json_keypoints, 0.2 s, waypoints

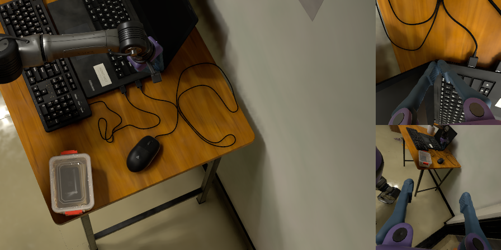R 447 -37 1024, -8 91 -42, 97 16 17, 100. L 374 794 792, 27 22 -94, -46 -83 -33, 0. Camera 615 -1 2349, -6 39 -92, 94 33 8
{"right": {"points": [456.7, -146.1, 1074.4, 389.0, -47.2, 1014.1, 505.6, -27.6, 1034.8]}, "left": {"points": [341.7, 766.5, 904.4, 369.5, 785.2, 788.7, 378.6, 801.8, 795.3]}}

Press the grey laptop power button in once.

{"right": {"points": [456.6, -146.2, 1074.4, 388.9, -47.3, 1014.1, 505.5, -27.8, 1034.8]}, "left": {"points": [341.5, 766.6, 891.1, 369.5, 785.1, 775.5, 378.8, 802.0, 782.3]}}
